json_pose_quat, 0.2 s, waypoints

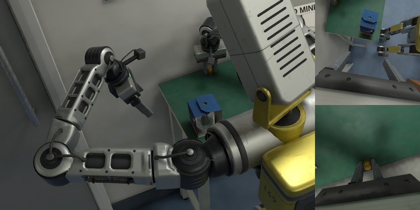R 605 -113 19, 10 -2 -99, 22 98 0, 24. L 371 223 224, -4 -42 -91, -100 9 0, 96. Base. Camera -425 404 1024, 68 -19 -71, -38 -92 -12
{"right": {"position": [0.605, -0.113, 0.019], "rotation": [0.053, 0.110, 0.992, -0.006], "gripper": 0.024}, "left": {"position": [0.371, 0.223, 0.224], "rotation": [0.158, 0.657, -0.722, 0.146], "gripper": 0.096}, "base": [0.000, 0.000, 0.000]}

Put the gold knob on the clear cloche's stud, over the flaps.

{"right": {"position": [0.598, -0.108, 0.054], "rotation": [0.055, 0.110, 0.992, -0.005], "gripper": 0.010}, "left": {"position": [0.371, 0.223, 0.223]}}
